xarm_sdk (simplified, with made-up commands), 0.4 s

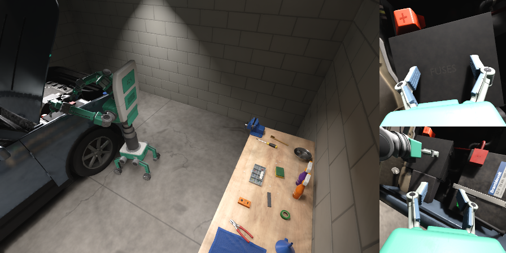R 560 44 1121, 56 28 -78, -8 -92 -38, 63. L 756 187 971, 44 -13 -89, -29 -96 -1, 105. Base. Camera -1112 1528 2211, 16 -75 -64, -98 -21 0
right.set_servo_cartesian([560.4, 44.4, 1120.7, -154.2, -29.4, -18.2])
right.set_gripper_position(460)
left.set_servo_cartesian([755.7, 187.5, 971.2, -179.6, -27.2, -16.9])
left.set_gripper_position(771)
base.move(0.0, 0.0, 0.0)

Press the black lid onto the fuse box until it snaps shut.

right.set_servo_cartesian([533.9, 1.6, 1126.3, -160.1, -24.7, -13.6])
right.set_gripper_position(520)
left.set_servo_cartesian([747.3, 187.7, 996.1, -180.1, -25.5, -16.7])
left.set_gripper_position(809)
base.move(0.1, 0.0, 0.0)
